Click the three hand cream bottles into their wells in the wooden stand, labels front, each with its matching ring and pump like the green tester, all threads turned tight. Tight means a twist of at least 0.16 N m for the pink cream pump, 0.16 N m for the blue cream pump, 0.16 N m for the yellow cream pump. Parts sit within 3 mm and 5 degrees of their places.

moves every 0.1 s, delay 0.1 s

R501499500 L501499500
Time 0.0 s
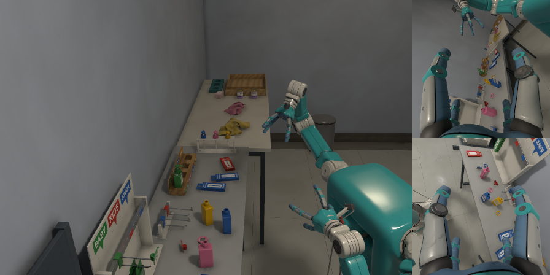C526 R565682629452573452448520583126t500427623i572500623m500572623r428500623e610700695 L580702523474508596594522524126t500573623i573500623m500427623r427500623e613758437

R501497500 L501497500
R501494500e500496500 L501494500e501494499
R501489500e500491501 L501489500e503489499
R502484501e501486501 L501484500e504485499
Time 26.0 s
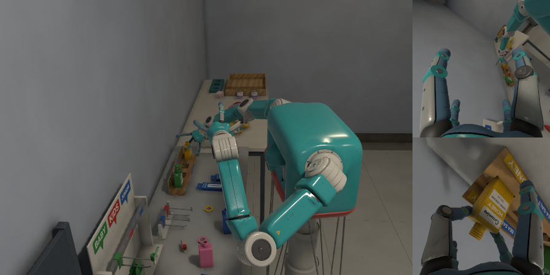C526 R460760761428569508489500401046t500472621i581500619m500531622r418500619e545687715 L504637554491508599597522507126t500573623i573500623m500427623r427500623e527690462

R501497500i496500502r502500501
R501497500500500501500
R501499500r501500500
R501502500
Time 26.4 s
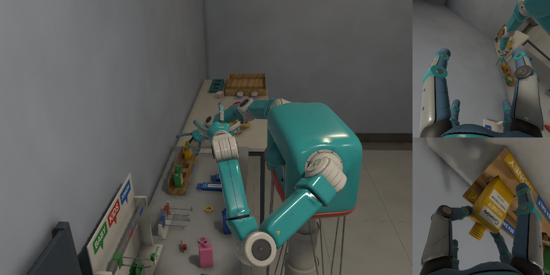C526 R460759761427568508489500401046t500472621i577500621m500531622r420500620e546687715 L504637554491508599597522507126t500573623i573500623m500427623r427500623e527690462

R501504500
R501504500i498500501r503500501
R501504500
R501504499
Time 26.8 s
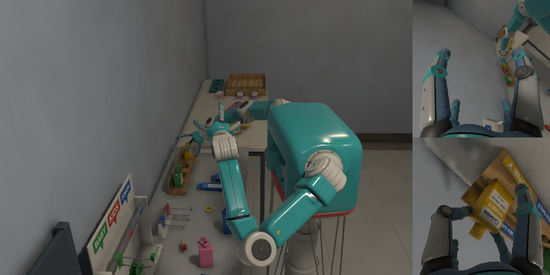C526 R460762761427568508489500401046t500472621i576500622m500531622r423500621e544690713 L504637554491508599597522507126t500573623i573500623m500427623r427500623e527690462

R501504500
R501504499
R501502499
R501500499
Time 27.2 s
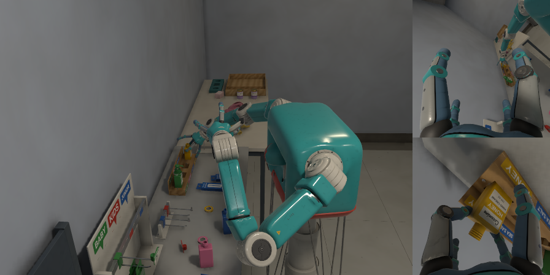C526 R460763761427568508489500401046t500472621i575500622m500531621r424500622e543691712 L504637554491508599597522507126t500573623i573500623m500427623r427500623e527690462

R501497499
R501495499
R501493499
R501491500
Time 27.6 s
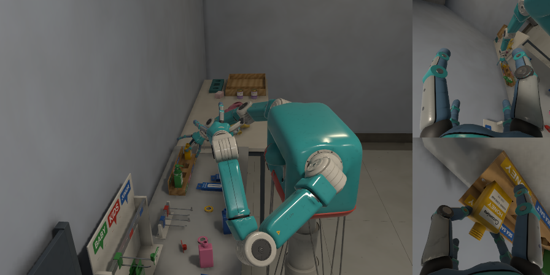C526 R460762761427568508489500401046t500472621i575500622m500531622r424500622e545689713 L504637554491508599597522507126t500573623i573500623m500427623r427500623e527690462

R501491500
R500492500
R501494500
R501495500
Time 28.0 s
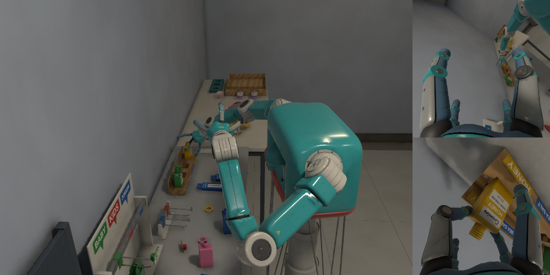C526 R460760761427568508489500401046t500472621i575500622m500531622r424500622e546687715 L504637554491508599597522507126t500573623i573500623m500427623r427500623e527690462

hold
hold
hold
R500499500
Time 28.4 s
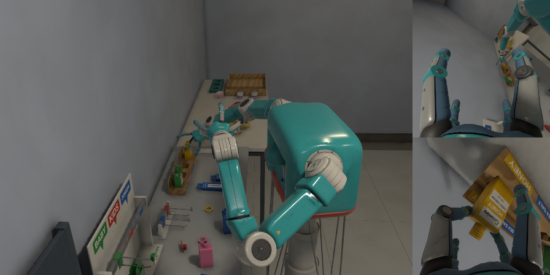C526 R460759761427568508489500401046t500472621i575500622m500531622r424500622e546687715 L504637554491508599597522507126t500573623i573500623m500427623r427500623e527690462

R500501500
R501502499
R501501499
R501501500
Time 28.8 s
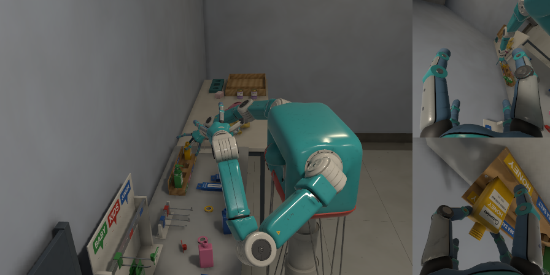C526 R460761761427568508489500401046t500472621i575500622m500531622r424500622e545688714 L504637554491508599597522507126t500573623i573500623m500427623r427500623e527690462

R501502500
R501502500
R501502500
R501501500
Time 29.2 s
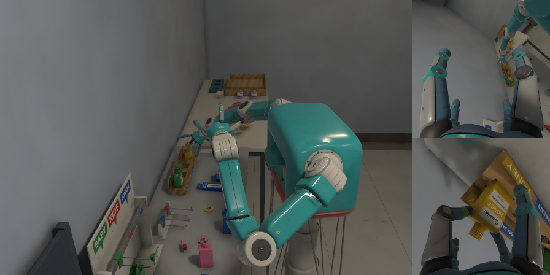C526 R460762761427568508489500401046t500472621i575500622m500531622r424500622e544690713 L504637554491508599597522507126t500573623i573500623m500427623r427500623e527690462

R501501500
hold
Rt500538473m500449459
Rt500521490m500469486
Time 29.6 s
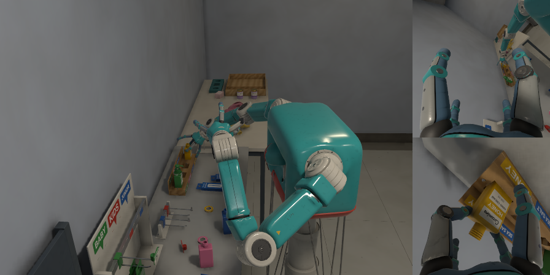C526 R460763761427568508489500401046t500472621i575500622m500531622r424500622e544691712 L504637554491508599597522507126t500573623i573500623m500427623r427500623e527690462

Rt500499500m500499500
Rt500498500m500501500
Rt500497500m500502500
R501498500t500498500m500502500
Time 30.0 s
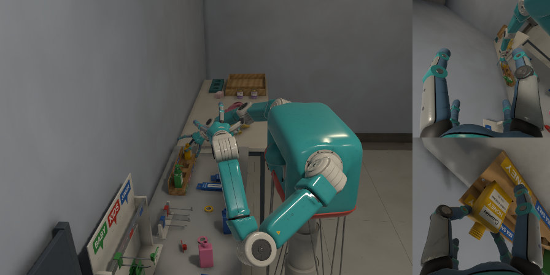C526 R460763761427568508489500401052t500469622i575500622m500534622r424500622e544690712 L504637554491508599597522507126t500573623i573500623m500427623r427500623e527690462

hold
Rt500499500
hold
R500497499
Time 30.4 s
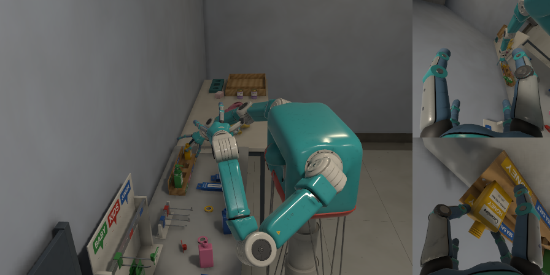C526 R460763761427568508489500401055t500467622i575500622m500535622r424500622e544690713 L504637554491508599597522507126t500573623i573500623m500427623r427500623e527690462

R500495499
R501493500
R501493501t500501500
R501493500
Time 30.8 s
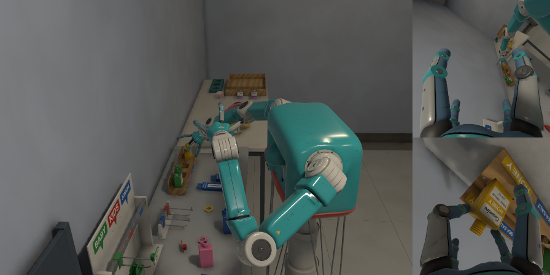C526 R460761761427568508489500401055t500466622i575500622m500535622r424500622e545688714 L504637554491508599597522507126t500573623i573500623m500427623r427500623e527690462

R501493500t500499500i505500498m500501500r495500498
R501492500i508500496r492500496
R501493500t500497501i512500493m500502500r487500492
R500495500t500497501i513500491r487500492
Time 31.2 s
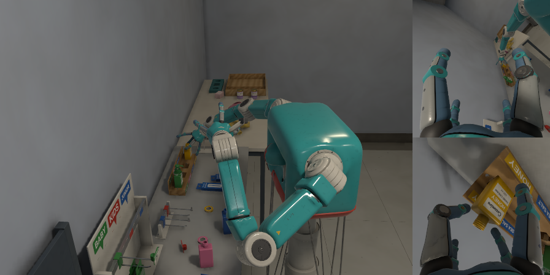C526 R460759761427568508489500401056t500466622i580500620m500536622r419500619e546686715 L504637554491508599597522507126t500573623i573500623m500427623r427500623e527690462

Ri512500491m500502501r488500492
Rt500498501i510500493r491500494
R501499499t500503501i507500495m500497501r495500495
Rt500511500m500488500
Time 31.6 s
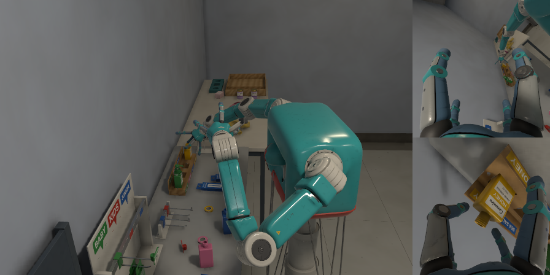C526 R459758761427568508489500401061t500463623i594500611m500538623r406500610e546685716 L504637554491508599597522507126t500573623i573500623m500427623r427500623e527690462

Rt500512500m500488500
Rt500512500m500488500
Rt500509500m500491500
Rt500512495i499500500m500483493r498500498
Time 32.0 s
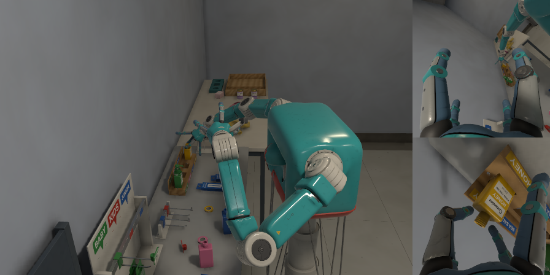C526 R460758761427568508489500401036t500476623i595500610m500526623r407500612e547685716 L504637554491508599597522507126t500573623i573500623m500427623r427500623e527690462

Rt500503500i501500499m500497500r496500497
Rt500507497i501500499m500488495r497500497
Rt500520488i500500499m500473482r499500499
Rt500533472i498500502m500458457r502500502
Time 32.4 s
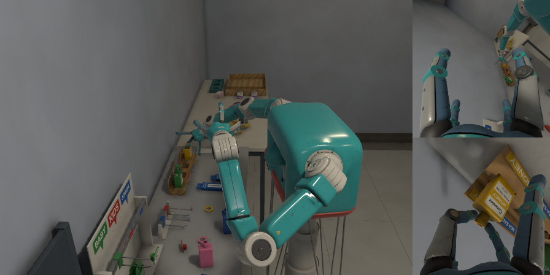C526 R460758761427568508489500401018t500484621i594500611m500515620r407500611e547685716 L504637554491508599597522507126t500573623i573500623m500427623r427500623e527690462

Ri495500504m500462460r504500503
Rt500528478i495500504m500465467r504500503
Rt500525482i495500503m500467472r504500503
Rt500524483i496500503m500468473r505500503
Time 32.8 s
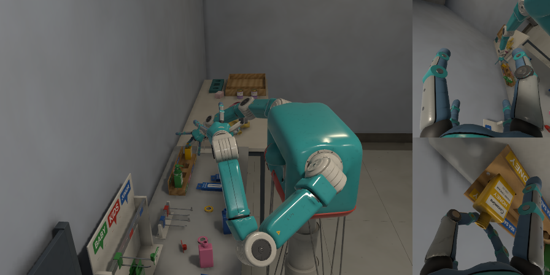C526 R460758761427568508489500401011t500487619i589500615m500512619r412500615e546685716 L504637554491508599597522507126t500573623i573500623m500427623r427500623e527690462

Rt500523483i497500502m500469474
Rt500522485i496500503m500470476
Rt500520486i498500501m500472479r504500502
Rt500519488m500474482r505500503
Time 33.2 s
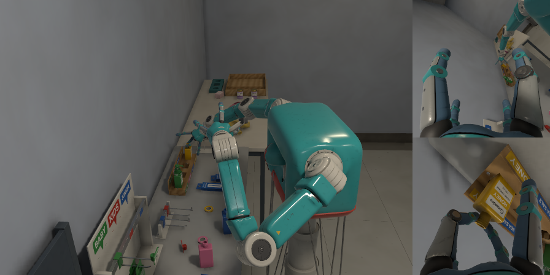C526 R460758761427568508489500401012t500487620i584500618m500512619r416500618e546685716 L504637554491508599597522507126t500573623i573500623m500427623r427500623e527690462

R501501500t500518489m500475483r505500503
R501503500t500517489m500476483r505500502
R501505500t500516490m500477485r502500501
R501507500t500515491i504500497m500479487r502500501
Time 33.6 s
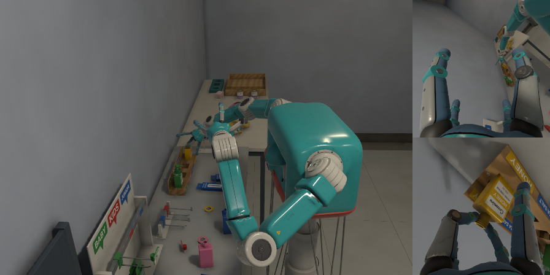C526 R459758761427568508489500401013t500486620i580500621m500512619r422500621e546686715 L504637554491508599597522507126t500573623i573500623m500427623r427500623e527690462

R501509499m500480488r502500501
R501510499t500514492m500481488
R501509499t500513493m500482489
R502511499500500499500t500512493
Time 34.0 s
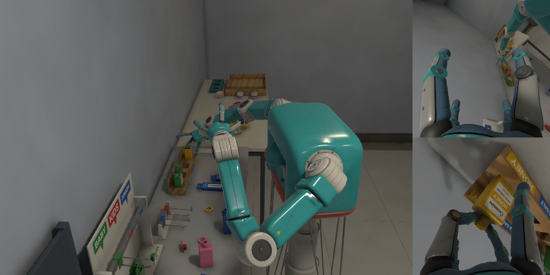C526 R459759761427567508488500401012t500487620i580500621m500512619r424500622e544688713 L504637554491508599597522507126t500573623i573500623m500427623r427500623e527690462

R502512499t500512494m500483490
R502514499
R502515498
R502517497
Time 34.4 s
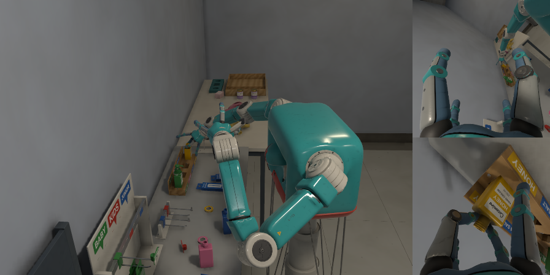C526 R459760762426567509488500401012t500487620i580500621m500513619r424500622e543690712 L504637553491507599597522507126t500573623i573500623m500427623r427500623e527690462

R503519496
R503520496
R504518497t500512493m500479487
R504515497t500513492m500477486
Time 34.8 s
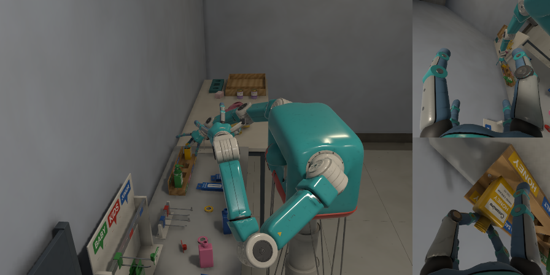C526 R458760762426566510487500401012t500488619i580500621m500514619r424500622e542691711 L505637553491507599597522507126t500573623i573500623m500427623r427500623e527690462

R505513497t500515491m500475484
R505511497t500515490m500474482
hold
Rm500475483
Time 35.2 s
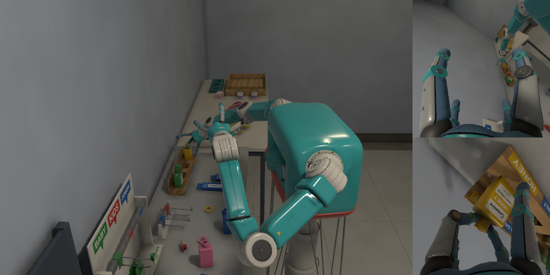C526 R458760761426567509488500401012t500488619i580500621m500513619r424500622e543690713 L504637554491507599597522507126t500573623i573500623m500427623r427500623e527690462

hold
Rt500516490m500474482
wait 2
R505508497
R505505497t500512492i504500498m500479487
R505505498t500505498i501500499m500493497
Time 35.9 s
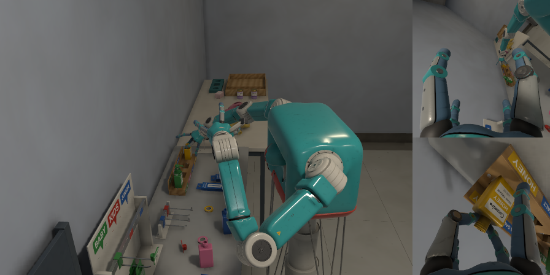C526 R458760761426567509488500401012t500488620i580500621m500513619r424500622e544689714 L504637554491508599597522507126t500573623i573500623m500427623r427500623e527690462

R505505498t500500499i499500500m500501500
Rt500499499i499500501m500503500
Rt500498499i497500502m500503500
Rt500497500i498500501m500504500
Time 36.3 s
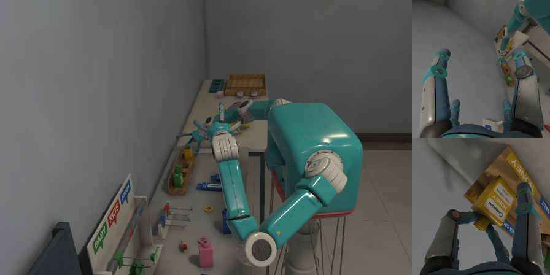C526 R459760761427567509488500401016t500485620i580500620m500515620r424500622e545688714 L504637554491508599597522507126t500573623i573500623m500427623r427500623e527690462

Rt500490502i508500495m500510502r490500495
Rt500487503i511500493m500513503r488500493
Rt500484504i511500493m500514504r488500493
Rt500484505i511500492m500514504r491500493
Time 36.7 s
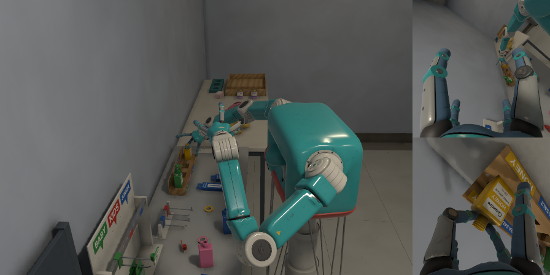C526 R459760761427567509488500401028t500480620i585500617m500521620r416500618e545688714 L504637554491508599597522507126t500573623i573500623m500427623r427500623e527690462

Rt500485505m500514504r490500493
R502505500t500487504i504500497m500513503r492500494
R503504500t500488503i503500497
R510499500i503500497m500498500
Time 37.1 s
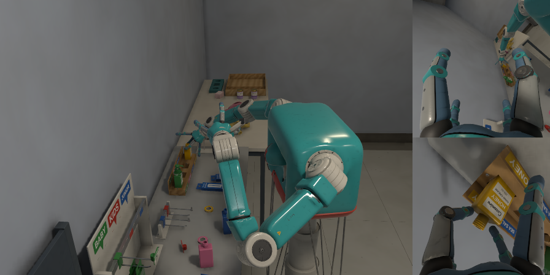C526 R459760760427567509488500401048t500473622i593500612m500534624r405500610e546688715 L504637554491507599597522507126t500573623i573500623m500427623r427500623e527690462

R518492499t500489503m500493499
R524477493t500502500i502500498m500492499
R528465487499501500500t500508499i504500496
R525461474497501500500t500509498
